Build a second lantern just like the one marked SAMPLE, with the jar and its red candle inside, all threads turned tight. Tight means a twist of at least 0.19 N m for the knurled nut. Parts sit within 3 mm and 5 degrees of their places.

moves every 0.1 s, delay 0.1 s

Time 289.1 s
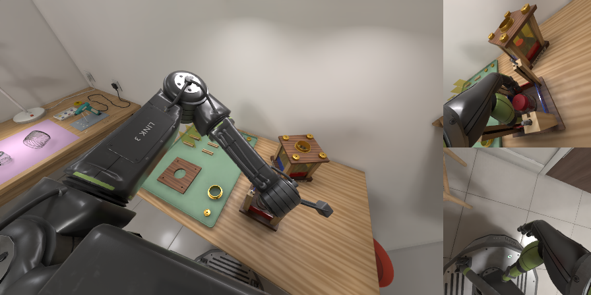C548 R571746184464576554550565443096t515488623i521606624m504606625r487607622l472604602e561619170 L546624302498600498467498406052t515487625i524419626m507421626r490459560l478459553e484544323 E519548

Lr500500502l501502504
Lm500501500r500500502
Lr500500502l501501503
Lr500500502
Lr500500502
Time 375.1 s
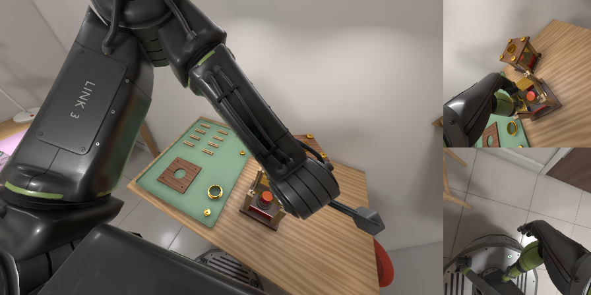C548 R571746184464576554550565443096t515488623i521606624m504606625r487607622l472604602e561619170 L542595292491600501450497413000t515460624i524447625m507447625r490457556l478459551e481508310 E519548

L496500495
L497499496t501486495i498504498
L499500499
L501500504
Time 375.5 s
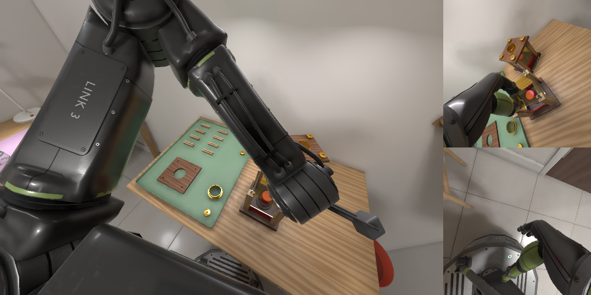C548 R571746184464576554550565443096t515488623i521606624m504606625r487607622l472604602e561619170 L542595290491600501450497413000t515460624i524447625m507447625r490457556l478459551e481507309 E519548

L502500507
L501500506
L500500502
L498500497
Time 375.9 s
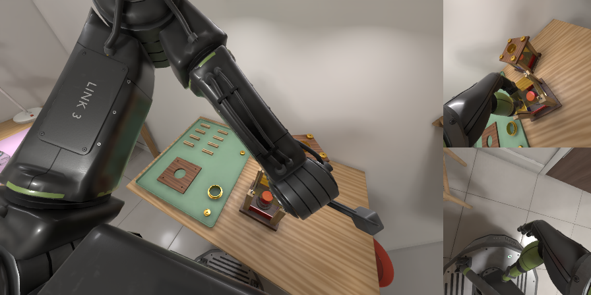C548 R571746184464576554550565443096t515488623i521606624m504606625r487607622l472604602e561619170 L542595292491600501450496413000t515460624i523446625m507447625r490457556l478459551e481508310 E519548

L496500495
L498500497
L501500500501500499500e503505503
L502500501501498499500e504509504
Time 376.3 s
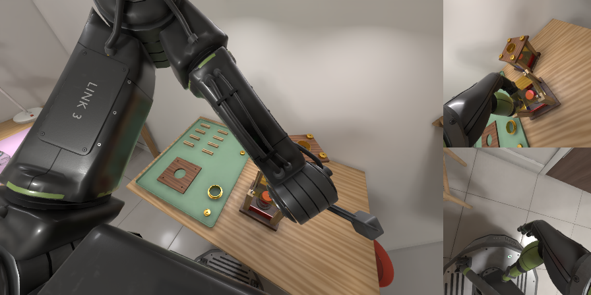C548 R571746184464576554550565443096t515488623i521606624m504606625r487607622l472604602e561619170 L542596290491600501450497413000t515460624i523446625m507447625r490457556l478459551e482508309 E519548

L500500500501496500500e506509503
Le504508504
L500499500500500499500e500509507
L500500502499504499500e495513510
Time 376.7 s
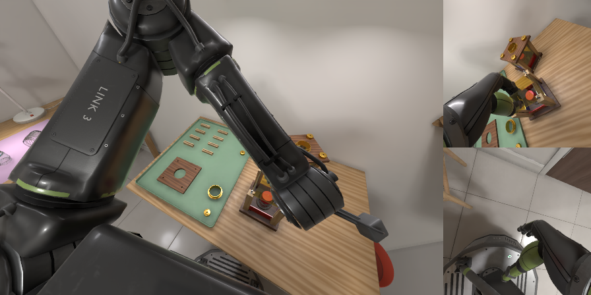C548 R571746184464576554550565443096t515488623i521606624m504606625r487607622l472604602e561619170 L542596290491600503453498412000t515460624i523446625m507447625r490457556l478459551e483512311 E519548

L500500503500507499500
L499500502500506499500
L499499501499502499500
L498499499499495499500
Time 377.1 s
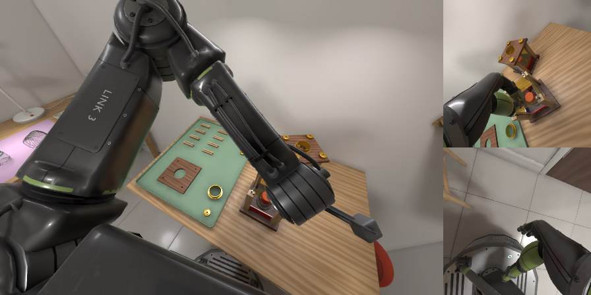C548 R571746184464576554550565443096t515488623i521606624m504606625r487607622l472604602e561619170 L543596291493600503447499415000t515460624i523446625m507447625r490457556l478459551e481515314 E519548

L497500499500491499500
L498500500500494500500
hold
L499499502499504499500
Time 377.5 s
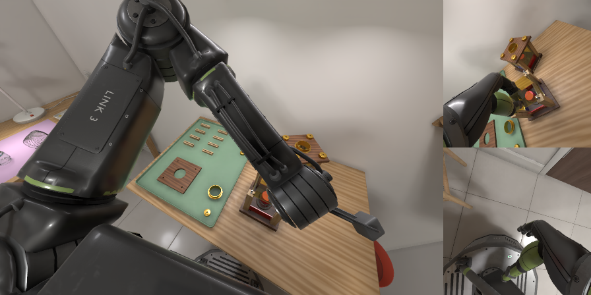C548 R571746184464576554550565443096t515488623i521606624m504606625r487607622l472604602e561619170 L542596290493600502454498411000t515460624i523446625m507447625r490457556l478459551e482515314 E519548

L500500503499509499500
L500500502500507499500
L499500501500502499500
L498499500500495499500
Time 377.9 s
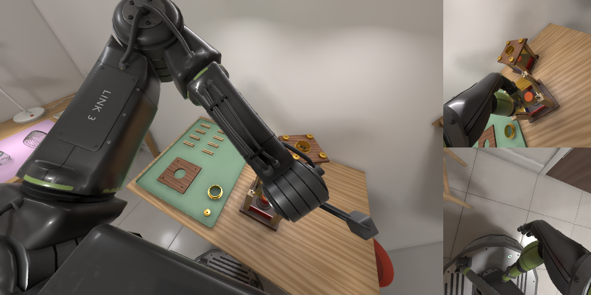C548 R571746184464576554550565443096t515488623i521606624m504606625r487607622l472604602e561619170 L542596291494600502447498416000t515460624i523446625m507447625r490457556l478459551e480516315 E519548

L497499499499491499500
L498499499499493499500
hold
L500500502500505500500
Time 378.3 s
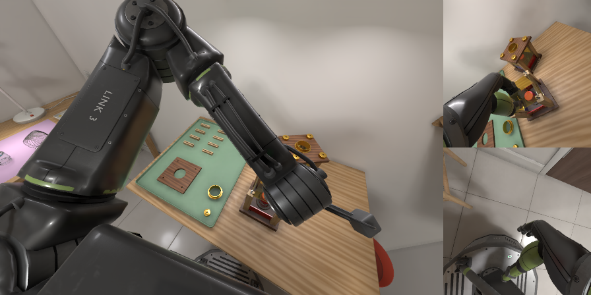C548 R571746184464576554550565443096t515488623i521606624m504606625r487607622l472604602e561619170 L542596290496600500454498411000t515460624i523446625m507447625r490457556l478459551e481516315 E519548

L501500504500510500500
L500500503499508499500
L499500501499502499500
L497500499500494499500
